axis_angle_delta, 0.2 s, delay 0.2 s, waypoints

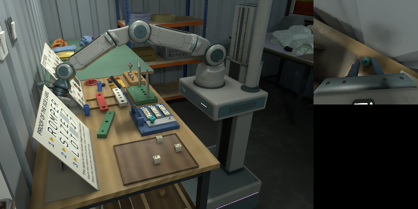R 840 0 40, 44 27 -86, 52 -85 -1, 36. Base. Camera 760 981 569, -34 -82 -46, -92 39 -1

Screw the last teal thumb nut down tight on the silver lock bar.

position: 0.0 0.0 -1.2; rotation: 0.46 -0.36 -0.81 0.3; gripper: 0.0
base: 0.0 0.0 0.0
